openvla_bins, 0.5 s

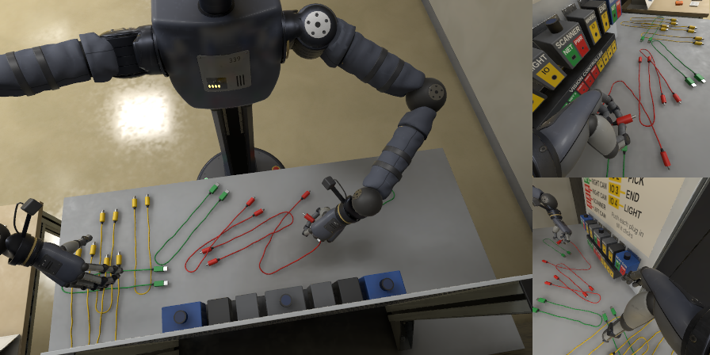R -390 185 804, 32 5 95, 73 63 -28, 96, tips 15 -12 123, 21 106 124, 4 106 125, -13 107 122, -28 104 102. L 134 128 1015, -21 -3 98, 60 -79 10, 3, tips 18 -34 106, 18 -58 108, 6 -45 63, -10 -42 56, -22 -42 51. Base. Camera 1108, 1 -41 -91

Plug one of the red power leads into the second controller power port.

128 128 128 128 128 128 255 128 128 128 128 128 128 128 128 128 128 128 128 128 128 128 118 144 118 139 103 61 0 128 128 128 128 128 128 128 128 128 128 128 128 128 128 128 128 128 128
